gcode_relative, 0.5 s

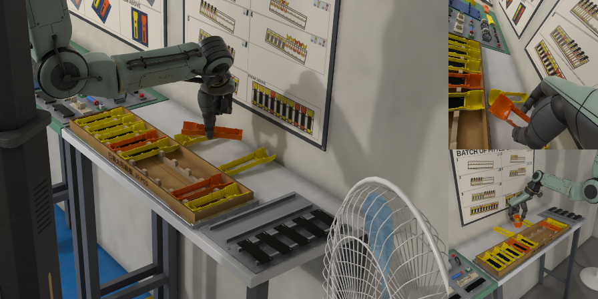R 484 -204 77, 0 -1 -100, 97 26 0, 16, tips 19 31 148, 21 79 150, 9 54 76, -13 50 68. Base. Camera -1048 -807 870, 83 31 -46, 36 -93 2

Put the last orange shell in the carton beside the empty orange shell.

G91 G1 X-26.7 Y-1.5 Z0.2 A-0.8 B0.0 C-31.6 S0.8
M100 (ring) 0.0 0.9 -0.3
